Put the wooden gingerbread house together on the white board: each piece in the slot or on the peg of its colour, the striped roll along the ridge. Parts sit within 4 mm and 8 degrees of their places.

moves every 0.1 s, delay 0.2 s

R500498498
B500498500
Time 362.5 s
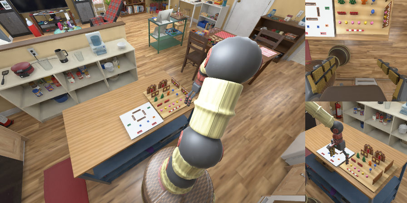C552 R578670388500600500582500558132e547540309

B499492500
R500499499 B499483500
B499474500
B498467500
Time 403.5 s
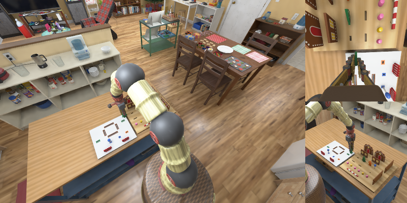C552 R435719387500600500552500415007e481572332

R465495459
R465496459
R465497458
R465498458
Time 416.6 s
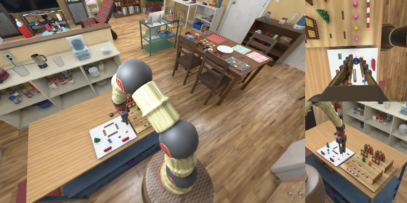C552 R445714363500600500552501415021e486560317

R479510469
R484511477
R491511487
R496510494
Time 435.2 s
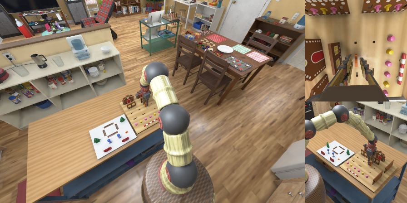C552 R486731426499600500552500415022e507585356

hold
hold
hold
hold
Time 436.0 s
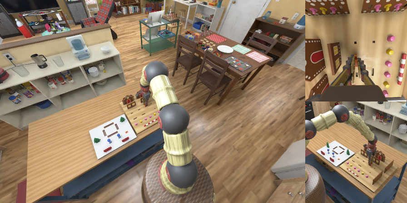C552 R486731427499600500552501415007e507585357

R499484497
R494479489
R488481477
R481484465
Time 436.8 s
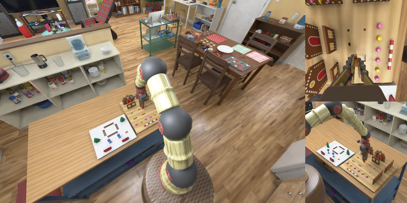C552 R478722411500600501552501415007e504574347

R473496451
R474497451
R474497451
R474497452
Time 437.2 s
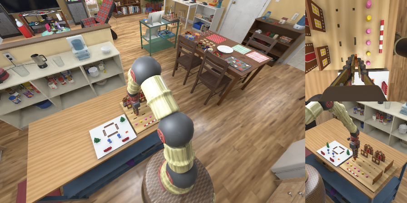C552 R466720391500600501552501415007e497567337

R474499452
R475502454
R478503458
R482506465
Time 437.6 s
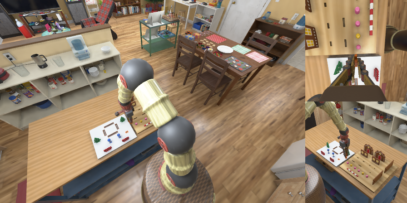C552 R454720371500600501552501415007e491563327

R486508473
R492510485
R498510494
R501505498499500501500
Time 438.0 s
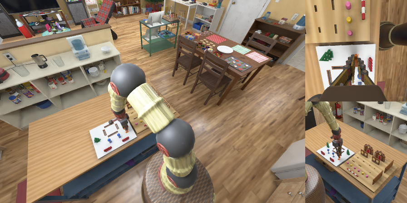C552 R447723358500600501552501415007e484563321

hold
hold
R501499499
hold
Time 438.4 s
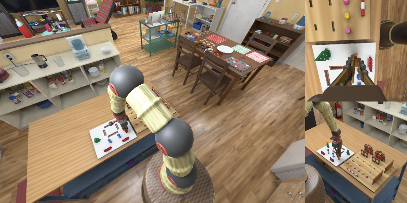C552 R446726357499600500552500415007e483565321

hold
R502498501
R503499502
hold
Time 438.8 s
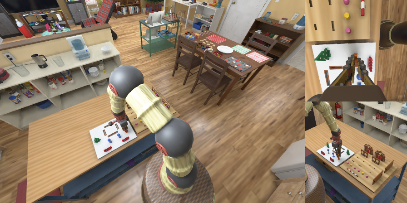C552 R446726357499600500552500415007e483565321

hold
R501498499
hold
R501499499
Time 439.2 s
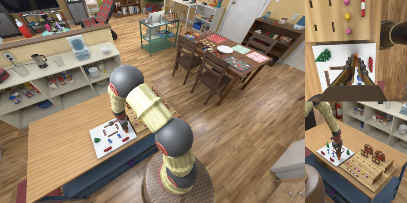C552 R447726357499600500552500415007e483565321

R501501499
R501502499
R501501500
R502501500
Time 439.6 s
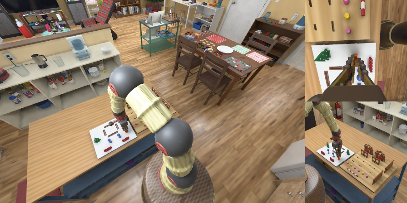C552 R446727357499600500552500415007e482566321

R502501500
R502502499
R501502500
R501504500
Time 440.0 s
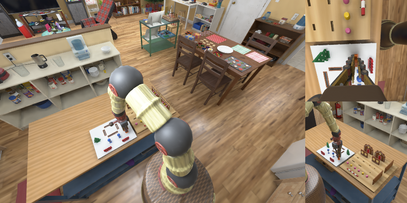C552 R447728357499600500552500415007e482566322

R501505500
R502503499
hold
R501499499
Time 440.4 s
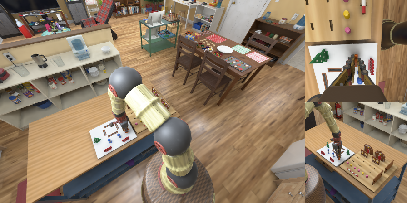C552 R446730357499600500552500415007e481568323

hold
hold
R501499500500500500519
hold
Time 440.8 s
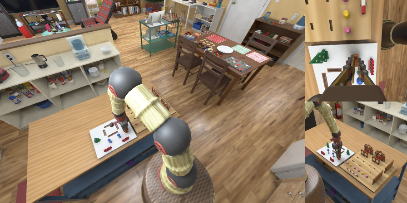C552 R446730357499600500552500415007e481568323

hold
hold
hold
hold
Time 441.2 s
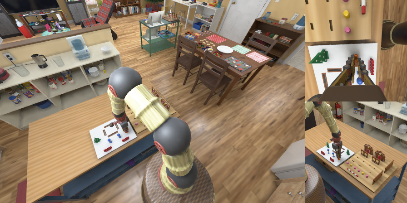C552 R446730357499600500552500415008e481568323

hold
hold
hold
hold
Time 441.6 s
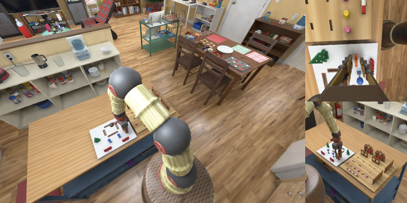C552 R446731357499600500552500415026e481568323

hold
hold
R502498499
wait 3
R502492500
R502484500
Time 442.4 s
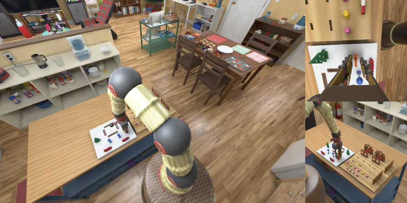C552 R447730357499600500552500415026e481568323

R501475500
R501471501
R502473510
R503478521
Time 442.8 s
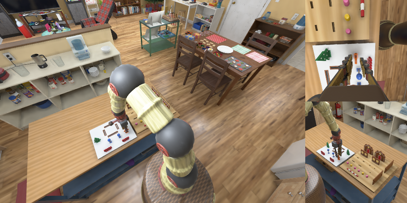C552 R447723357499600500552501415026e483564320

R503483537
R503486548
R505490552
R505492553
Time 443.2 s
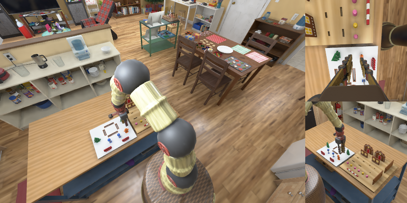C552 R447715369499600500552500415026e488560321

R505493553
R504494552
R504495553
R504497552
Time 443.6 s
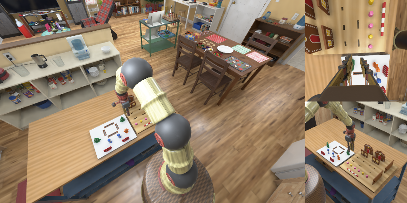C552 R449712394499600499552500415026e490566334

R504499551
R504502546
R504505538
R503506529
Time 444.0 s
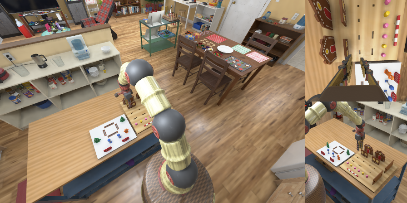C552 R450712413499600499552499415026e491573342

R502508517
R501507507
R500505500
R500500499
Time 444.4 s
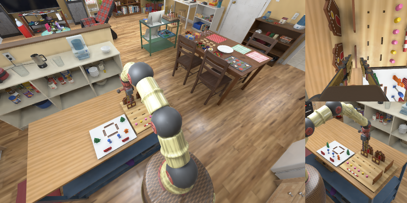C552 R451716423499600499552500415026e491581349

hold
hold
hold
hold
hold
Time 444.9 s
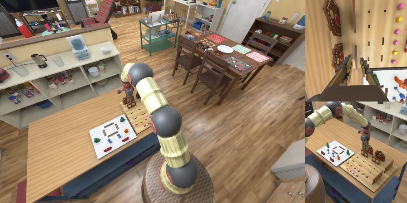C552 R451717424499600500552500415026e491582350

R500498499
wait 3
R501505498
R501511498
R501518498
R500519499500500500486
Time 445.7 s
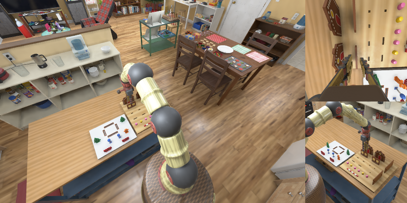C552 R451717424499600500552500415026e490583350

R500516499
R501510499
R501504499
hold
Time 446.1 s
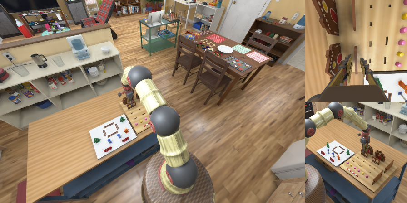C552 R451725423500600499552500415026e489588352

hold
R501498499500500500485
hold
hold
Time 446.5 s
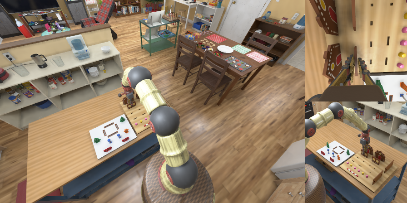C552 R451727423499600500552500415012e489589353

hold
hold
hold
hold
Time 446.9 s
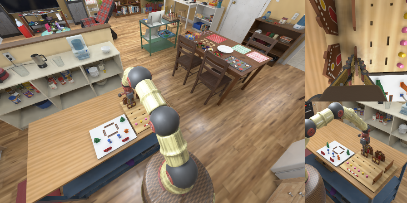C552 R451727423500600500552500415007e489589353

hold
R501490499
R500482498
R495477492501496501500
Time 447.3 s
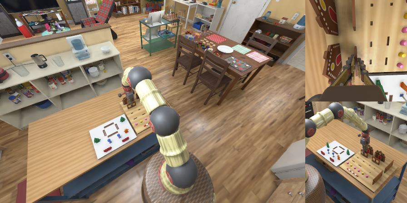C552 R451727423500600500552500415007e489589353

R490478484500492500500
R485481477500487500500
R481486474500483500500
R479491472500481500500
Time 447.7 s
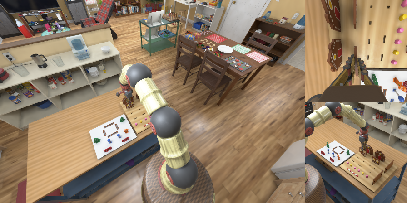C552 R447718419499600500559501419007e489583349

R480492471500480500500
R480493471499480500500
R480494471499480500500
R480496471500481500500
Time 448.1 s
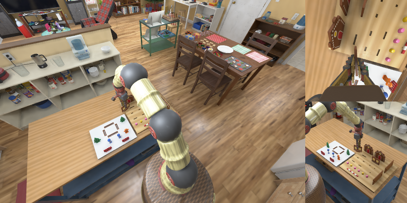C552 R439715408499600501579501439007e485577342

R480497471500481500500
R480497471499480500500
R480498471499480500500
R480498471500481501500
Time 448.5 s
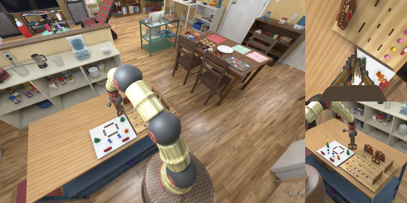C552 R430714396500600501593500464007e480574335

R480498471500481501500
R480498471500480500500
R480500471500480500500
R480500471499480500500
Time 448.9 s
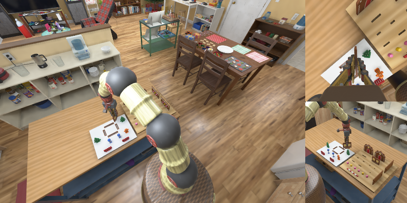C552 R421714384500600500600500492007e476572329

R481500471499481500500
R480500471500481501500
R481501472500481501500
R482502473500481500500
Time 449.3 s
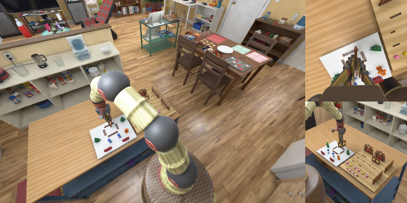C552 R410715370500600500597500525007e469572322

R482504474500483500500
R484506476500486500500
R486508480499490501500
R492509487499495501500
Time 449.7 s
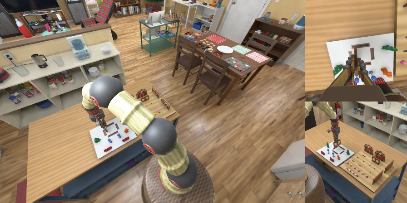C552 R402717359500600501588499548007e464574317

R497509494
R500505498
hold
hold
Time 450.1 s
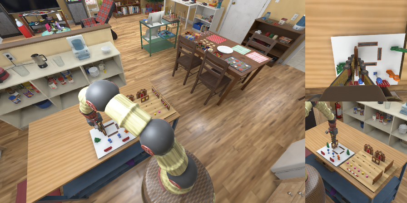C552 R400721356500600500585500552007e462576316

R502498499
hold
hold
R502498500
